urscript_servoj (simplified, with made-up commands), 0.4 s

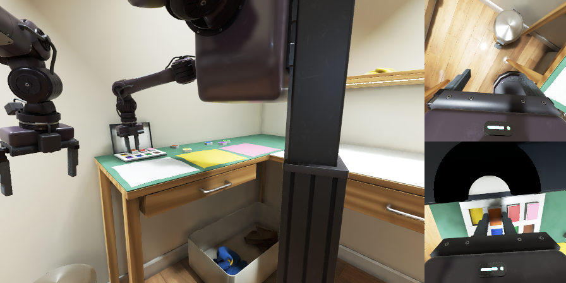R joints 83 1 -110 23 -76 9 136, 649 -166 833, 2 -11 -99, -35 -93 9, 30. L joints 62 67 -72 116 -80 -20 135, 434 281 872, 18 0 -98, 0 -100 0, 110. Torso joints 724. Base. Camera -93 490 1031, 43 -89 -17, -90 -44 0
right: servoj([1.4453, 0.0133, -1.9175, 0.4011, -1.3308, 0.1575, 2.3713])
right: rq_move(186)
left: servoj([1.0896, 1.1750, -1.2604, 2.0276, -1.3947, -0.3529, 2.3508])
left: rq_move(0)
set_torso([0.724])
set_base([0.000, 0.000, 0.0000])

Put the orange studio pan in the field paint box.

right: servoj([1.4536, 0.0757, -1.8727, 0.5128, -1.3243, 0.0979, 2.4128])
right: rq_move(199)
left: servoj([1.0890, 1.1760, -1.2604, 2.0269, -1.3935, -0.3523, 2.3492])
